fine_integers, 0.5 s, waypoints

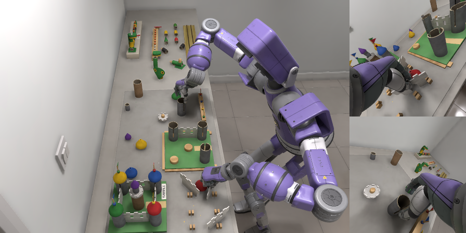R 422 -298 962, 0 0 -100, 27 -96 0, 56, tips 15 11 125, 24 82 125, 6 82 125, -10 40 66. L 424 212 911, 0 0 -100, -83 55 0, 0, tips 15 -41 125, 24 -55 125, 6 -55 125, -10 -40 61. Base. Camera 715 859 1976, -15 -70 -69, -97 23 -2
42167,-29839,96236,-31090,-4272,-19,5626,1486,1085,12452,2392,8207,12544,648,8214,12531,-1002,4001,6589,42428,21210,91092,14872,-27658,-9,0,1470,-4075,12471,2395,-5450,12526,614,-5469,12528,-994,-3994,6128,0,0,0

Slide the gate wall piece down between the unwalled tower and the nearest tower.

42163,-29841,96237,-31089,-4271,-20,5632,1491,1056,12453,2390,8224,12545,641,8157,12530,-1001,4012,6543,43999,18026,97668,15672,-27263,122,0,1580,-4931,12230,2298,-4932,12421,604,-5034,12344,-994,-4044,5857,7,-3,0
